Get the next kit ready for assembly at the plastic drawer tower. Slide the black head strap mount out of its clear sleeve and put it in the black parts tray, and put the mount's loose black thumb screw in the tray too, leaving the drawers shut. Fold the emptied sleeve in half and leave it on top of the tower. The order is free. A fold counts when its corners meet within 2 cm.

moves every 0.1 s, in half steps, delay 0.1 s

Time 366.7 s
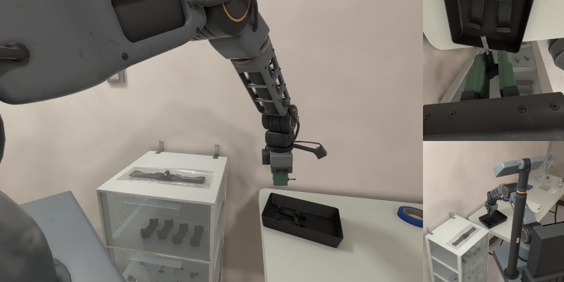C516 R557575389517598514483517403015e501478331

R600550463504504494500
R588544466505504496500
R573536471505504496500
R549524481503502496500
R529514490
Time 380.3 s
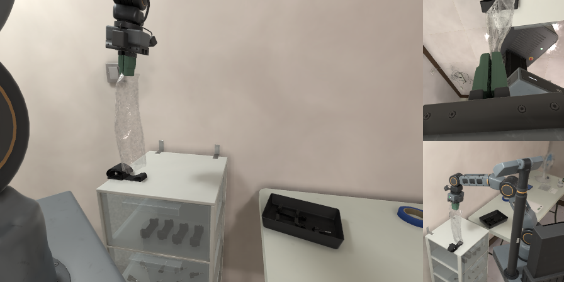C516 R441500403486599502598514483002e450440319

hold
hold
hold
hold
hold
hold
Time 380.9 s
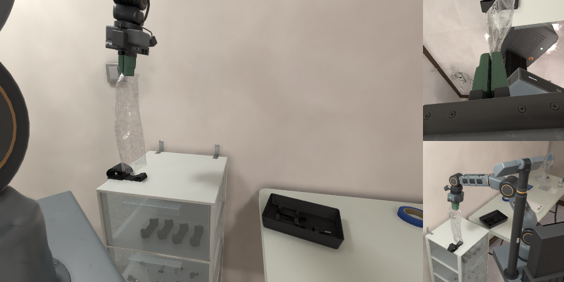C516 R441500403486599502598514483002e450440319

hold
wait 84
R512498497
R529498495501500502500
R554498492
R577498489500500504500
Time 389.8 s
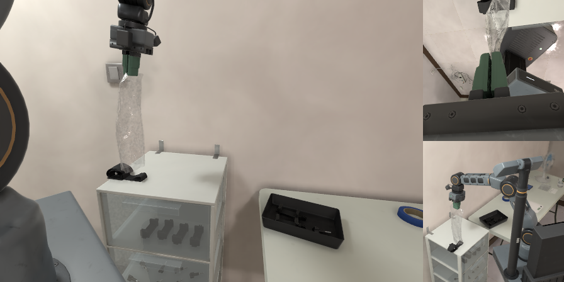C516 R448500402486599503598515483002e452439318

R599502485
R614510482501500506500
R614524482503500510500
R609536482503500514500
R608544483503500516500
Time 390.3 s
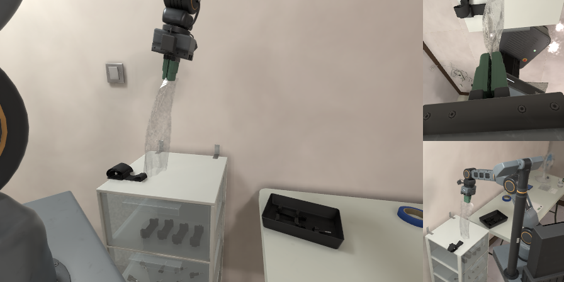C516 R477505398477597504596523484002e463440317

R605550482503500516500
R603556483502500517500
R600560482502500517500
R599564483503500516500
R594568483503500516500
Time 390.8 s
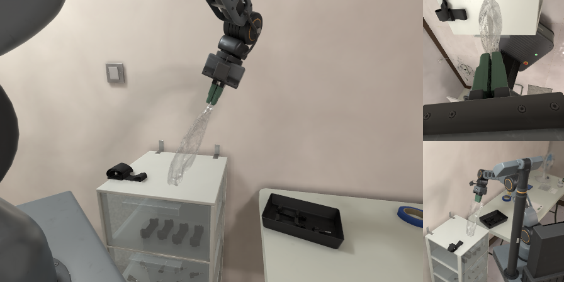C516 R505520393461592506591539485002e480450323

R586576485503500516500
R580584486503502514500
R572592487503502514500
R564594489503500514500
R549592492503500512500
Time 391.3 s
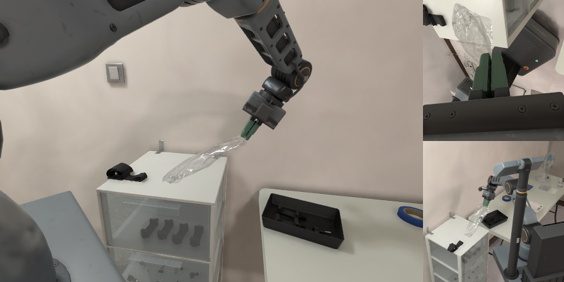C516 R526543389448585509584553485002e498470328

R537584493502500508500
R527578496501500506500
R521576497
R516574497501500502500
R514568497501500502500
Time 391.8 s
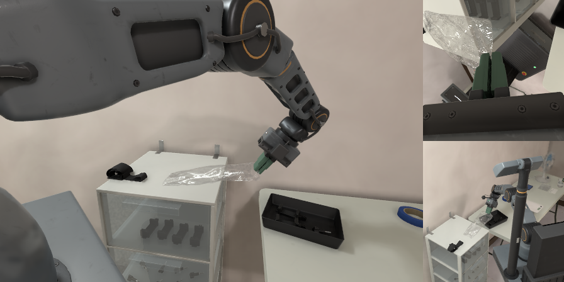C516 R534565388443582509580558486002e506489330

R510554497
R506534499
R502516499
hold
hold
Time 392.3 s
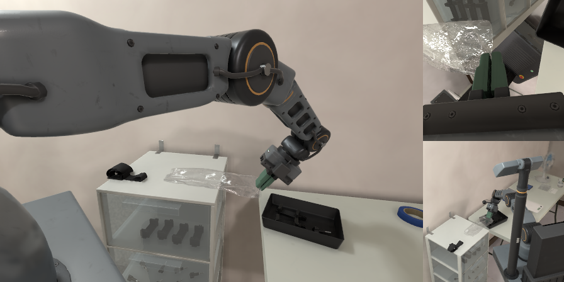C516 R535574388442581510580558486002e508497331

R500498500501500502500
hold
R500500500
hold
R500500500500500500524
hold
R500500500
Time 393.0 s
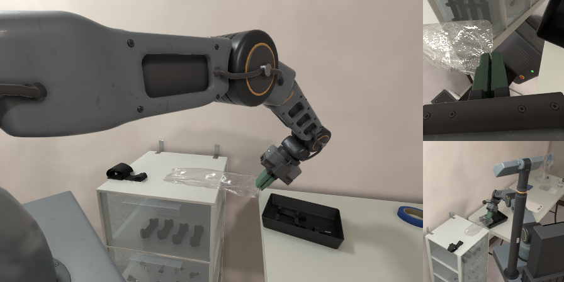C516 R535574388442581510580559487002e508497331

hold
hold
hold
hold
R504492500
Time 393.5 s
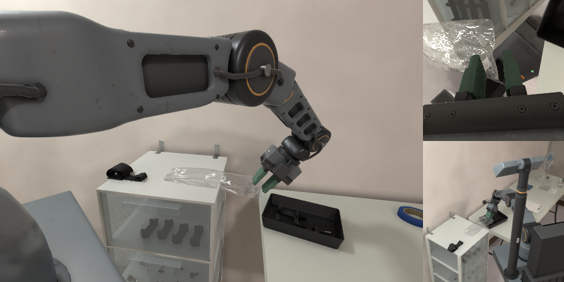C516 R535574388442581510580559487026e508498331

R510480497
R514462497498500492500
R514446497496500482500
R501442502494500465500
R482450504492500446520
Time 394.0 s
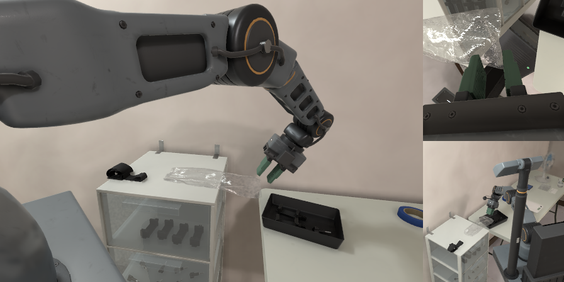C516 R538563387454589508587547485026e505485330

R451462508491500444500
R422476513492500457500
R400492518494500470500
R387502519496500478500
R389508518496500482500
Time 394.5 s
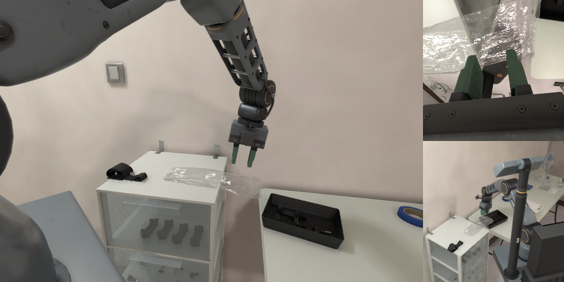C516 R515558391490600502598510483043e484460331

R403508516497500484500
R427506511497500488500
R454502507497500495500
R478500504499500498500
hold
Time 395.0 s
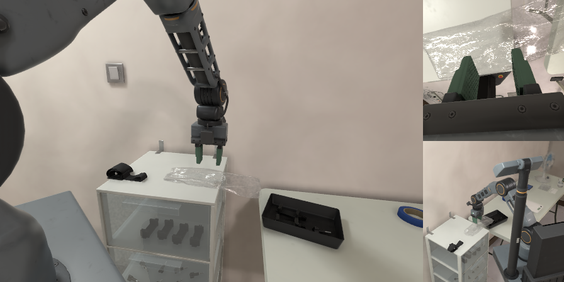C516 R498559394500600500599500483046e473456333

hold
hold
R503510501
R504520503
R505534506
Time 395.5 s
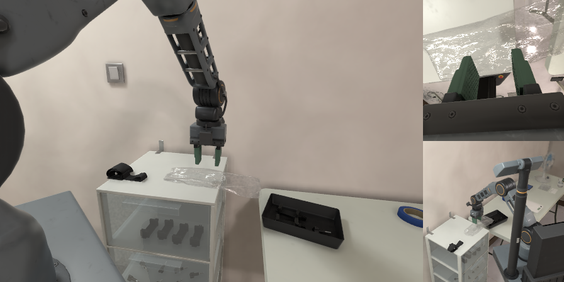C516 R499561394500600500599500483046e474458334

R506544508
R505544506
R504538503
R503532501
R503530501
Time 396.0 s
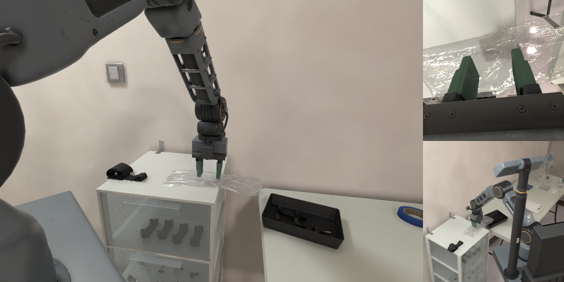C516 R500572396500600500599500483046e476465339

R500526500
R502522499
R508512498
R519504498
R527502496
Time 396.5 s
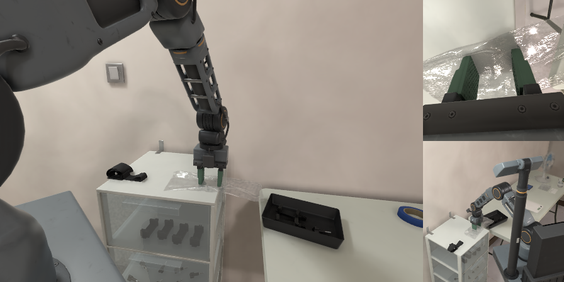C516 R502576396500600500599500483046e478468340

R529502495
R520502495501500506500
R508504498503500516500
R502506499505500524500
R500506500505500529500
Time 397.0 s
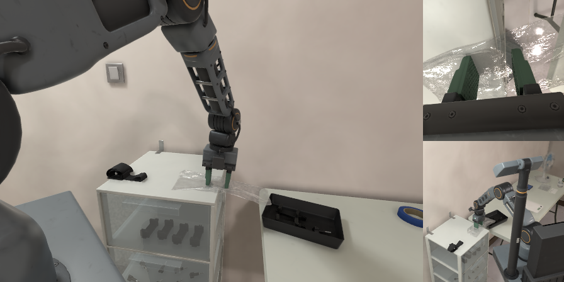C516 R506577395489599502598511483046e483470339

R498508501504500531500
R498508501505500533500
R497508499508500534500
R498506501508500534500
R498506501505500533500
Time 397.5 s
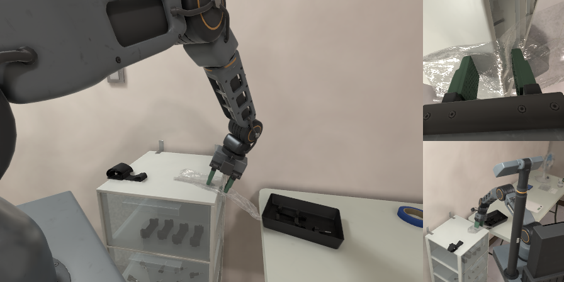C516 R506579395459591507590542485046e491478339

R496506500505500533500
R496506500506500530500
R497506499506500526500
R498504501502500519500
R500502500502500513497
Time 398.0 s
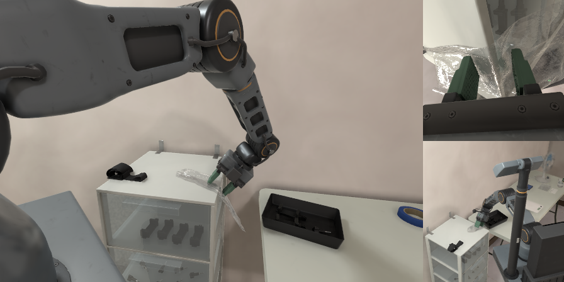C516 R505580395437577511576564487046e497488338

R506502499502502513500
R514504497503502514500
R513502498503500510500
R504502498501500502497
hold
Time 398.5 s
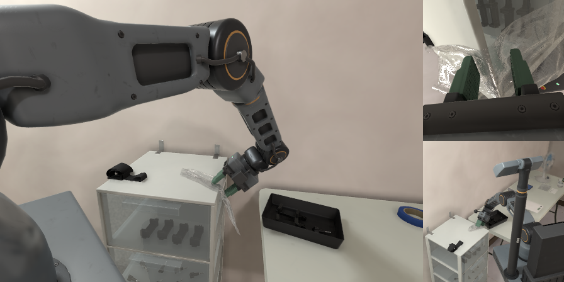C516 R507580395430570512569571488041e500493338

R500504500500500500497
hold
R500506500499500498497
hold
R499506498499500498497
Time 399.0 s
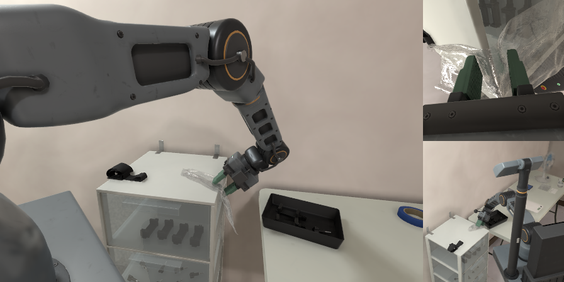C516 R507580395430570512569571488036e500493338

hold
R500508500499500498497
hold
R499510498498498496497
R499508498
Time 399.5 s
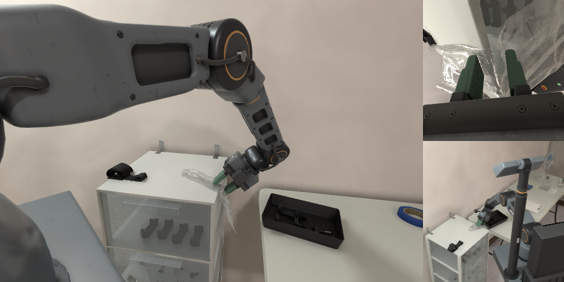C516 R507579395429570512569572488030e500493337

R500508500499500498497
R499506498
R499506498498500496497
R502504499
R502504499499500498497
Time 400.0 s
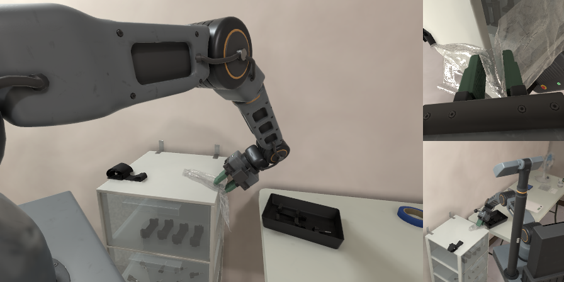C516 R507579395430570512569571488026e500492337

R500502500
R499502498499500498497
R500500500
R502500499499500498497
R500498500
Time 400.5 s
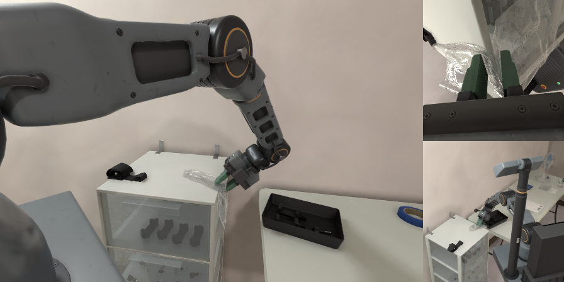C516 R507578395430570512569571488019e500492337

R500498500499500498497
R500496500
R502496499499500498497
R502496499
R500496500500500500497
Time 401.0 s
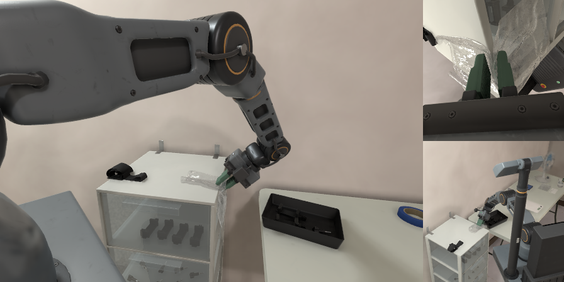C516 R508577394430571512570571488013e500491337

R500496500
R502496499500500500497
R502496499
R498496501500500500497
R498496501
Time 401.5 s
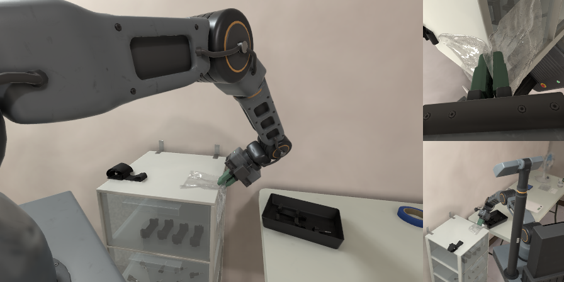C516 R509576394431571512570570488002e500490337

R496496500
R498494501
hold
R498500501500500500507
hold
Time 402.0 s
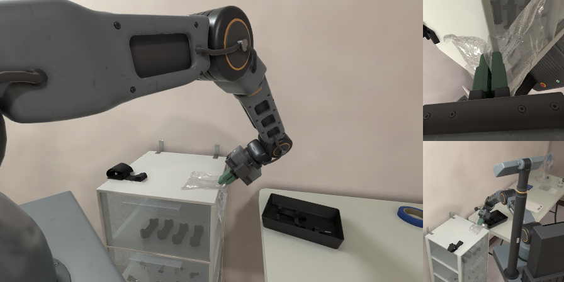C516 R509575394431571512570570488002e500489337

R497500499
hold
R498500501
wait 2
R504488498501500502500
R508472498502500504500
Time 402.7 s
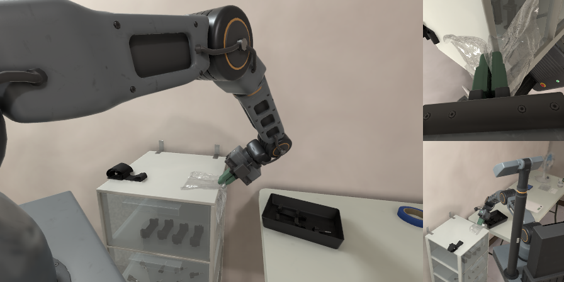C516 R508575394430571512570570488002e500489336

R516448497501500506500
R521426497501500511500
R514404497503500521500
R498396501506500530500
R467408505508500539500
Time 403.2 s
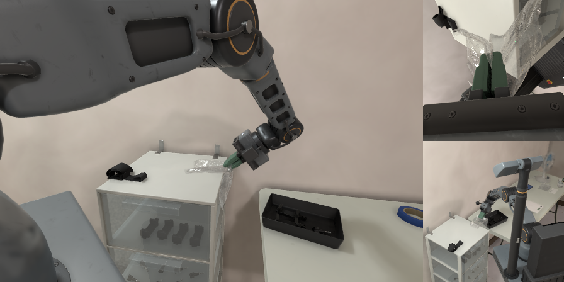C516 R512556394422562513561579489002e501482333

R435432512508498545500
R410472517508498547500
R406510517508500543500
R430548512504500531500
R467576505502500519500
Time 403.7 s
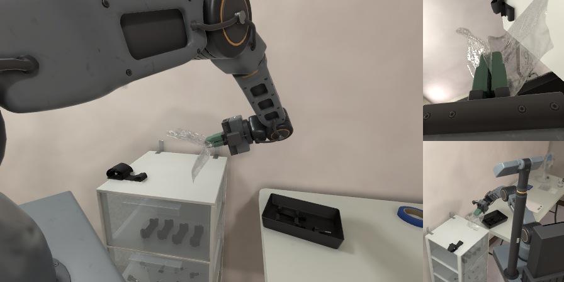C516 R492547397405527516527596496002e498485337

R499586498
R513580496501502497500
R518572496499502489500
R519566498496500482500
R513546498494500474500
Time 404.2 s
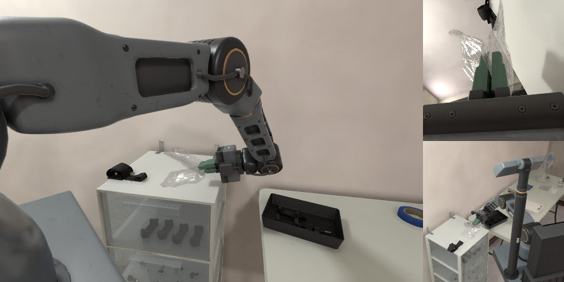C516 R493568397405526517526597496002e500501339

R506524499494500465500
R502510499494500456500
R503506501492500453500
R503504501492500455500
R503502501491500460500
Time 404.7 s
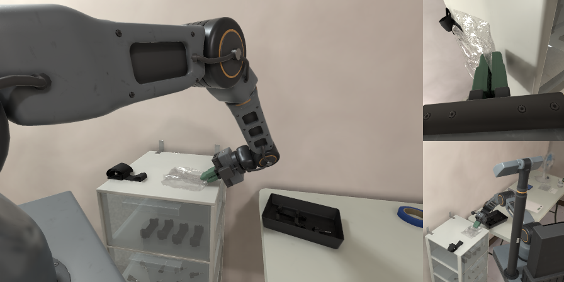C516 R495574397421560514559580490002e496487339

R502500499495500471500
R500500500498500481500
hold
hold
hold
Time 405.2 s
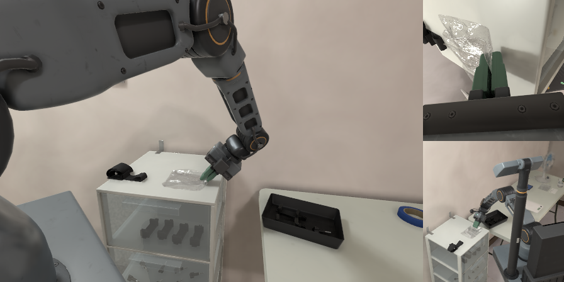C516 R495574397434574512573567487002e493481339

hold
R500496500500500500518
R502494499
R508488498
R516478497
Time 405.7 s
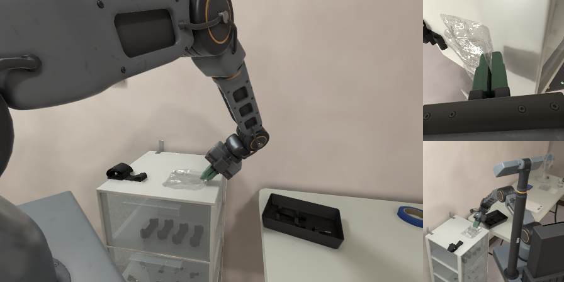C516 R496573397434574512573567487007e493480339

R522462496497504495500
R522452496495512489500
R506454499490526478500
R488464503484540468500
R475468508482546462500
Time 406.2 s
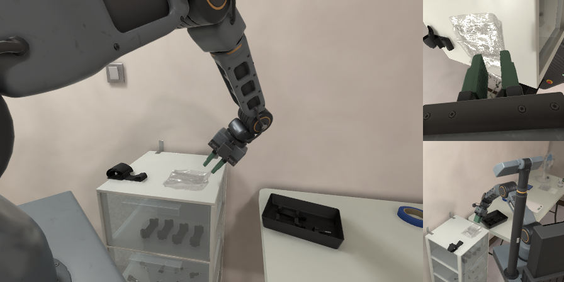C516 R498562396449585517578553468020e488466334

R471472505481546460520
R470478506481548465500
R465482506482552471500
R461490506482556482500
R455496508485560492500
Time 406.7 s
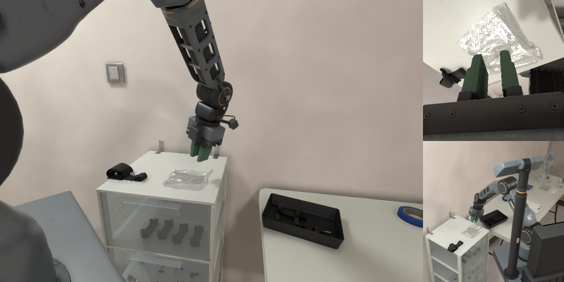C516 R489556398484598516564522426027e473453331

R453502509484562494500
R451504508484562494500
R448504507484564494500
R450504507485562496500
R454504507487558495500
